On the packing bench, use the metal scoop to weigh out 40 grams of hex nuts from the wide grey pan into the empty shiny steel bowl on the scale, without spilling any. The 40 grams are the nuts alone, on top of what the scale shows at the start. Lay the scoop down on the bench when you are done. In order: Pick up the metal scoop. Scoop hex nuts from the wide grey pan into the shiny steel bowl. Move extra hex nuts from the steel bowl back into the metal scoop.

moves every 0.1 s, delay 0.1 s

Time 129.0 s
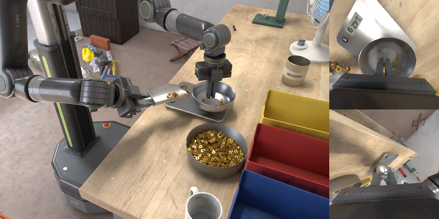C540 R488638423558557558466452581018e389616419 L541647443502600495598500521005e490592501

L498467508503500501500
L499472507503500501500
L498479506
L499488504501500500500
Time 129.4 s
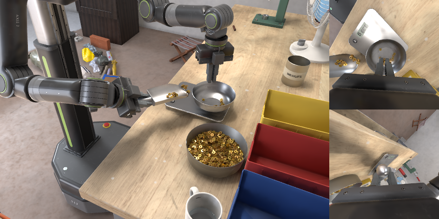C540 R488638423558557558466452581018e389616419 L540633446500600499598500521005e490591500

L499496502
hold
hold
R495498501 L501502506499491502504
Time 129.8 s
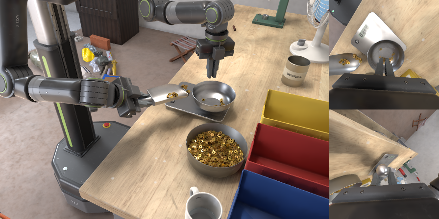C540 R488638423558557558466452581018e389616419 L540630446500600500598500521005e491590499

R490498500 L503504510497482503508
R487499499499500499500 L506505514496476504500
R488499499 L507505516495471505511
L507506517495469506500
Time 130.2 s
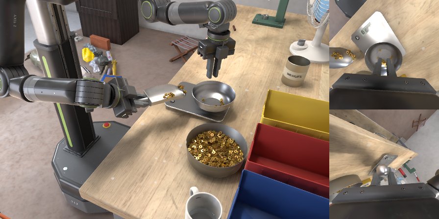C540 R484638422558557558466452581018e385615418 L541632450497600496590505543013e492592503

R498499501 L508507517495470505504
L508507516495470505500
L508506516495470506504
L507507515495471505500
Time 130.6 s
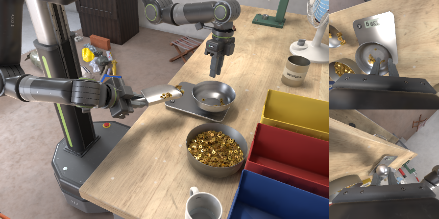C540 R483638422558557558466453581018e383614418 L545635456493599486560516578021e495597511

L506510512496475504500
L503516506497485503500
L500521500498494501500
L498520497500498500500
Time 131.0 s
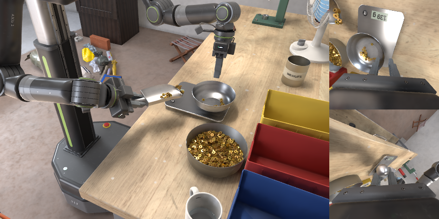C540 R482638422558557558466453581018e383614418 L548640461493597477528524593025e495601518

L498516496
L499511498
L499507500499500500474
L499503501
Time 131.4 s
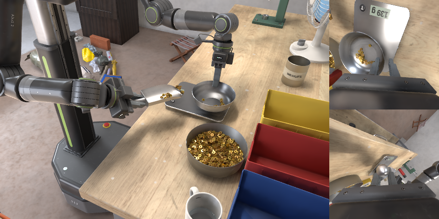C540 R483638422558557558466453581018e383614418 L547648459493597477526524594025e494602517

hold
L499499501
hold
hold
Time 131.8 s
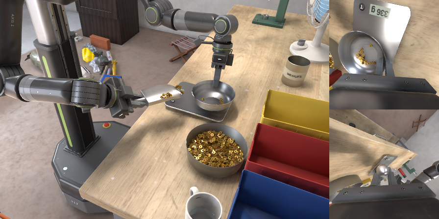C540 R483638422558557558466453581018e383614418 L547649459493597476526525593004e494602517

hold
hold
hold
hold
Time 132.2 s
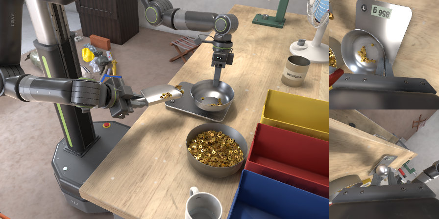C540 R483638422558557558466453581018e383614418 L547648458492596474526527593002e494602518

hold
L499501504
L499499505501500498500
L497499507499501498500
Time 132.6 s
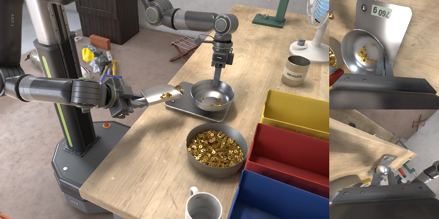C540 R483638422558557558466453581018e383614418 L547648458493596474526527593002e494602518

L495499509496501497500
L494500511494500497500
L493500512492500497500
L494500510492500498500
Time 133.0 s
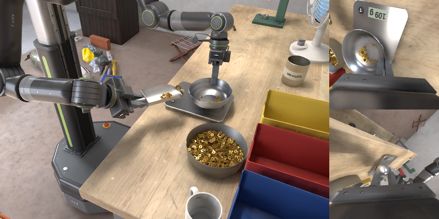C540 R483638422558557558466453581018e383614418 L546648462496595469527531591002e489607522

L495500508492500498500
L497500507492500497500
L498501506491500497500
L498502504490500497500
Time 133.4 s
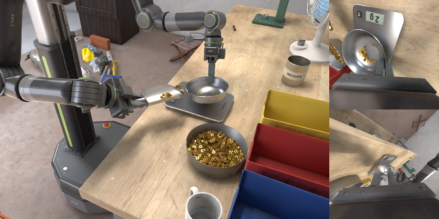C540 R483638422558557558466453581018e383614418 L544649465500591458529540587002e483612528

L498502503491500497500
L499501503493500497500
L499500503494500498500
hold
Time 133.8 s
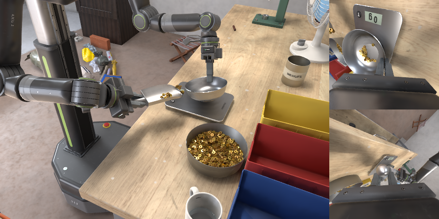C540 R483638422558557558466453581018e383614418 L543650466504584446531550581002e479615534

hold
hold
hold
hold
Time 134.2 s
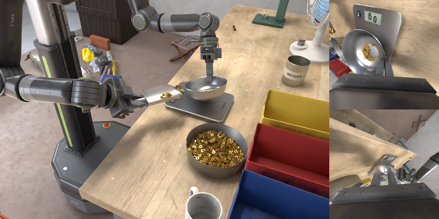C540 R483638422558557558466453581018e383614418 L543650466505583444531552580002e479615535

L499499501499500500500
hold
hold
L499499502498500500500
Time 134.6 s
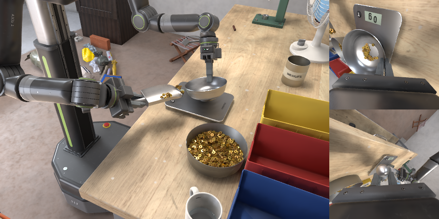C540 R483638422558557558466453581018e383614418 L543650466505583444531552579002e479615535

L499499502496500499500
L499500502495500498500
L500500502495500498500
L499500502494500498500
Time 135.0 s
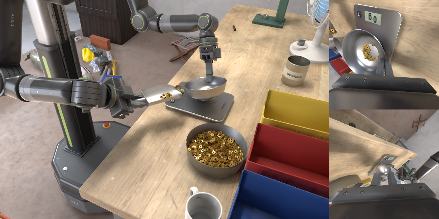C540 R483638422558557558466453581018e383614418 L543650467506580440532555577002e477616537

L499500502494500498500
L499500502495500499500
L499499502497500499500
L500499502498500499500
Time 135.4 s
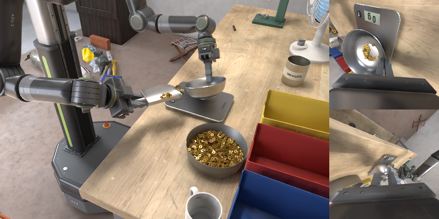C540 R483638422558557558466453581018e383614418 L543651467508575435533560573002e475617540

hold
hold
hold
hold
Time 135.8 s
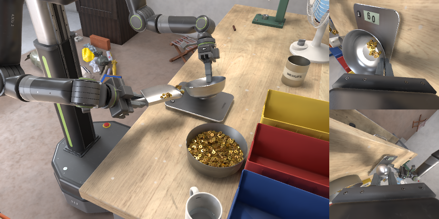C540 R483638422558557558466453581018e383614418 L543651467509574434534560572002e475618540

L499498500500500501500
L500498500503500502500
L501497499507500504500
L503496498510501506500
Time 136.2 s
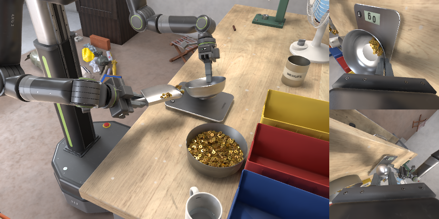C540 R483638422558557558466453581018e383614418 L543650467507576435533559573002e476617539

L504495498511501507500
L504495498512500507500
L503495498512500507500
L502494498512501508500
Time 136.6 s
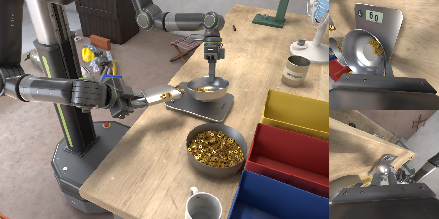C540 R483638422558557558466453581018e383614418 L545649466499587450528548583002e484613532

L502494499512501507500
L502496499509500505500
L501499499505500503500
L500501500
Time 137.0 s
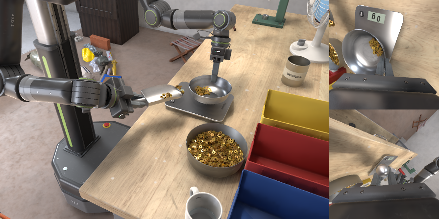C540 R483638422558557558466453581018e383614418 L546648464489594466525535590002e493606525

L499503500
L499503500
L500502500500500500522
hold
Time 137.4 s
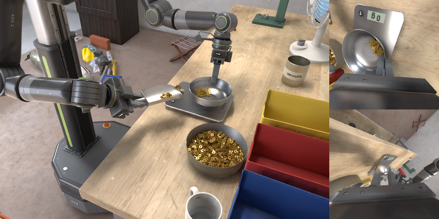C540 R483638422558557558466453581018e383614418 L546649464488594468525534591002e493605524

hold
hold
hold
hold
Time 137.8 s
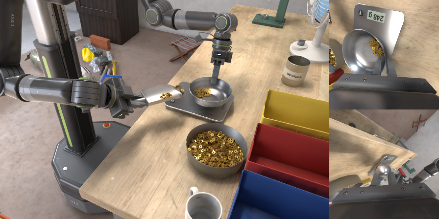C540 R483638422558557558466453581018e383614418 L546649464488594468525534591021e494605524

hold
hold
hold
hold
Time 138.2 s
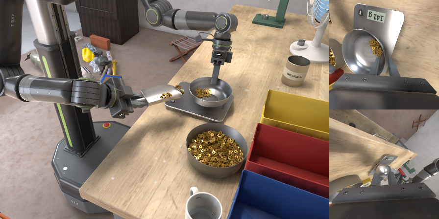C540 R483638422558557558466453581018e383614418 L546649464488594468525534591024e494605524

hold
L500493503
L501487506
L501482508
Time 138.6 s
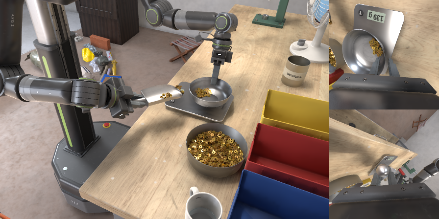C540 R483638422558557558466453581018e383614418 L546648464488594468525534591024e494605524

L501479507500500500503
L500480501502503499500
R500499501 L498482494505507497507
R504499503 L494486485509511495500
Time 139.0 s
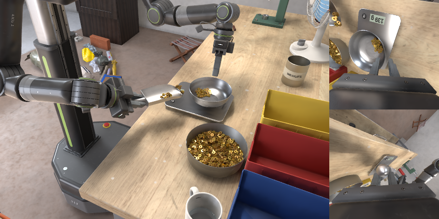C540 R483638422558557558466453581018e383614418 L547640466488595470526532591024e495604524

R509499506 L491488477512513493508
R511499507 L490488474513514492500
R510499507501500500500 L491489476512515492503
R506498505 L493490481510513494500
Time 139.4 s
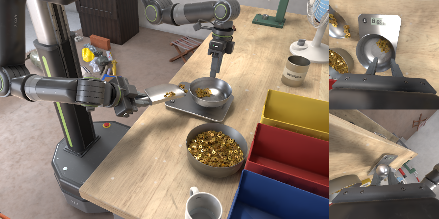C540 R486638424558557558466453581018e387616420 L544635456493599488546514588036e494597510

L495492486508509495500
L497495493
L498498499501501499500
hold
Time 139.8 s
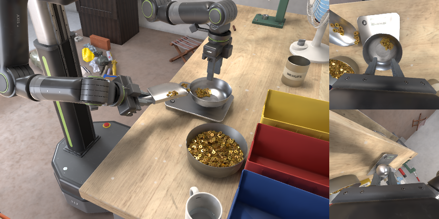C540 R488638425558557558466452581018e389616421 L542632449500600500558500581039e492591501

hold
L501510503499495500493
L503522503499491500481
L505531504499488500500
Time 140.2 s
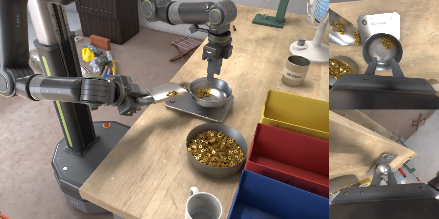C540 R488638425558557558466452581018e389616421 L542634449500600500556500583039e492591502

L505534504499486499479
L503533504500489499500
L501529502500495500500
L500520501499498500500
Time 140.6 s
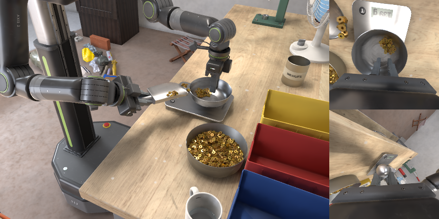C540 R488638425558557558466452581018e389616421 L544648450500600500540500592018e493592504

L499512502
L497507504
L495503505
L493501505
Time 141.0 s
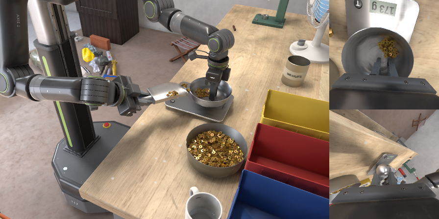C540 R488638425558557558466452581018e389616421 L544655451500600499538501592018e494593504

L493499504500500500497
L493499505
L493499505
L494499504
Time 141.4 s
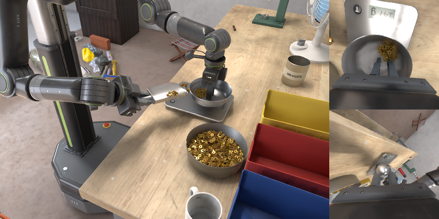C540 R488638425558557558466452581018e389616421 L542656452500600499538501592018e490596505

L496499504
L498499503
L498499502500500500492
hold
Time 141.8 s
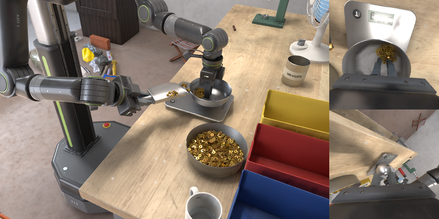C540 R488638425558557558466452581018e389616421 L540656453500600499538501592015e488597506

L499500501
hold
hold
hold
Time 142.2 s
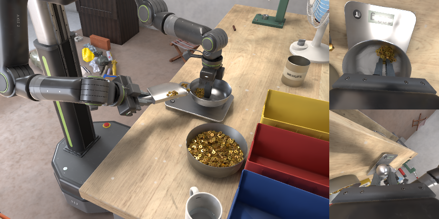C540 R488638425558557558466452581018e389616421 L540656453500600500538500592008e488597506

hold
L500496501
L500493500500501500500
L500487499500505500500
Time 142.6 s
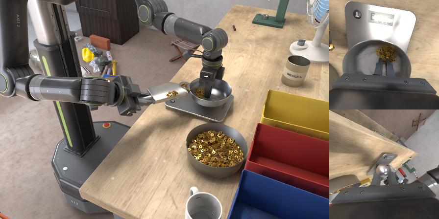C540 R488638425558557558466452581018e389616421 L540655453500600500538500592008e488597506

L500480498500509500500
L500472497500514500500
L500467497500519500500
L500465497500521500500
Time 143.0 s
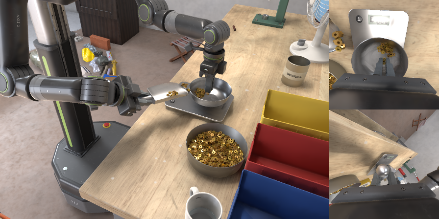C540 R488638425558557558466452581018e389616421 L540647452500600500550500586008e489596504

L501467497500520500500
L501473498500517500500
L500480499500512500500
L499488500500506500500
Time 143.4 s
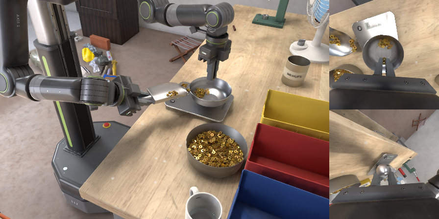C540 R488638425558557558466452581018e389616421 L541633450500600500574500568008e490593502

L499496501500502500500
hold
hold
hold
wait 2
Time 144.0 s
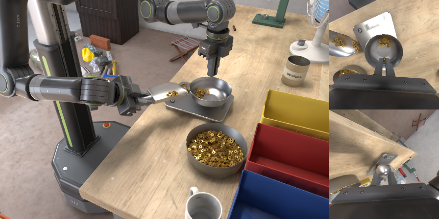C540 R488638425558557558466452581018e389616421 L541630449500600500577500563008e491592501

R508499506
R517498510
R526498514499500500500 L500500502
R531498517
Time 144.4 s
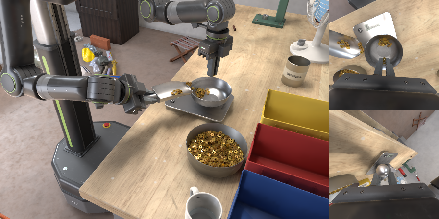C540 R493638427558557558466452581018e393618423 L541630449500600500577500563008e491592501

R534498518
R534498517
R532497515
R529497514
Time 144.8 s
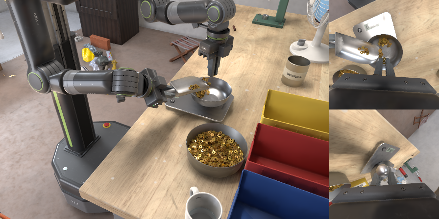C540 R508638435558557558466452581018e408620431 L541630449500600500577500563008e491592501

R525494513501500498500
R521490511501500496500
R515490508501500496500
R509492505501500497500 L499499501500500500514
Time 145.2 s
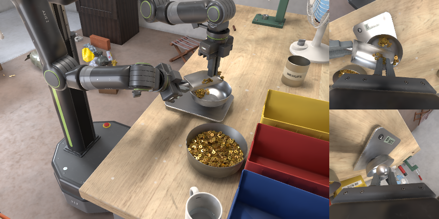C540 R519635440560555559464452581018e419619435 L541630449500600500577500563008e491592501

R504496503
R501498502
hold
hold
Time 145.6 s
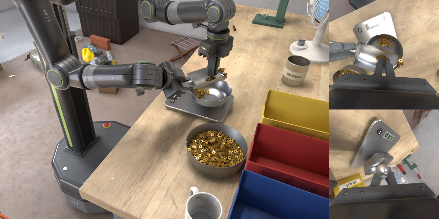C540 R521634440561553559464452580018e421619436 L541630449500600500577500563010e491592501

hold
L499499502
hold
hold
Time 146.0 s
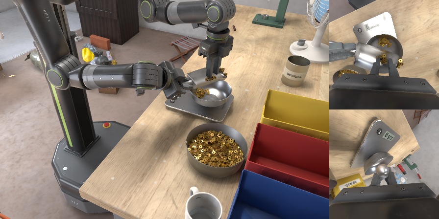C540 R521634440561553559464452580018e421619436 L541630449500600500577500563022e491592501

hold
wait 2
R498500501
R494502499500500501500
R489505497499500502500
